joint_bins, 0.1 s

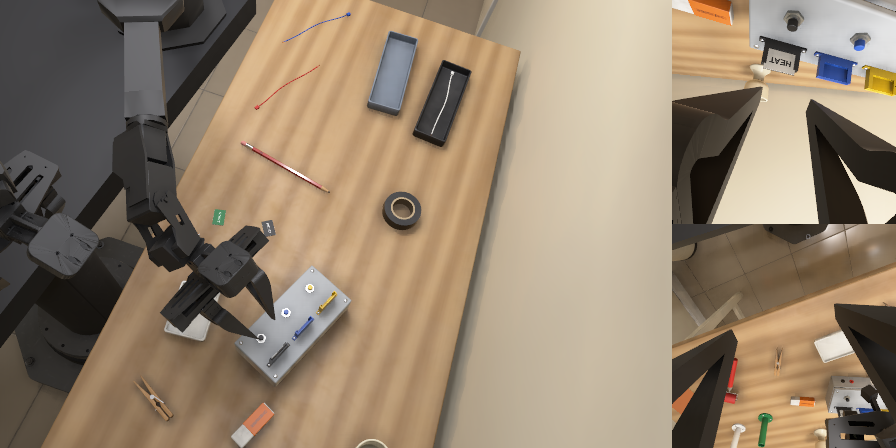R joints 61 16 70 0 96 60, 270 -92 199, -2 -4 -100, -1 100 -4, 66. L joints 56 46 52 -46 50 62, 528 -21 109, 77 -16 -62, 23 97 4, 31. Camera 613 -178 810, -8 42 -90, 90 43 12

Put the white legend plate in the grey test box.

128 128 128 128 128 128 255 126 131 124 127 125 127 120
